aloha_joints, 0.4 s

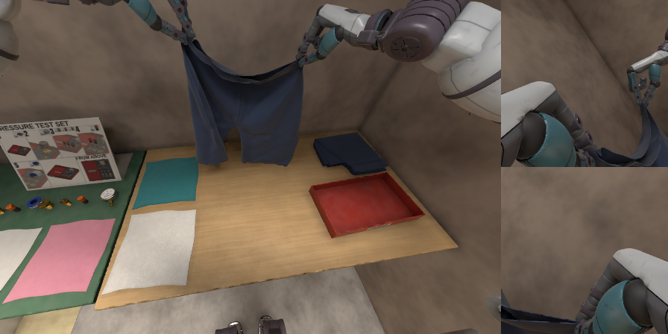R joints 92 73 -62 125 53 -40 54, 691 -221 522, 50 37 -78, 78 20 59, 0, tips 19 47 153, 25 64 155, 9 55 78. L joints 100 57 -62 110 106 -40 -11, 694 90 585, 30 -51 -80, -40 70 -59, 0, tips 20 -47 154, 31 -64 155, 6 -61 154. Torso joints 525. Base. Camera 158 -9 695, 64 -7 -77, -12 -99 0
[1.752, 0.999, -1.087, 1.913, 1.855, -0.692, -0.196, 0.00, 0.020, -0.047, 0.154, 0.031, -0.064, 0.155, 0.006, -0.061, 0.154, 1.608, 1.275, -1.077, 2.189, 0.931, -0.695, 0.939, 0.00, 0.019, 0.047, 0.153, 0.025, 0.064, 0.155, 0.009, 0.055, 0.078, 0.525, 0.000, 0.000, 0.000]

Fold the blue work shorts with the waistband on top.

[1.740, 0.998, -1.116, 1.923, 1.777, -0.666, -0.143, 0.00, 0.025, -0.080, 0.139, 0.028, -0.040, 0.144, 0.007, -0.052, 0.149, 1.690, 1.229, -1.065, 2.198, 0.869, -0.925, 0.895, 0.00, 0.025, 0.078, 0.140, 0.031, 0.033, 0.140, 0.009, 0.056, 0.078, 0.525, 0.000, 0.000, 0.000]
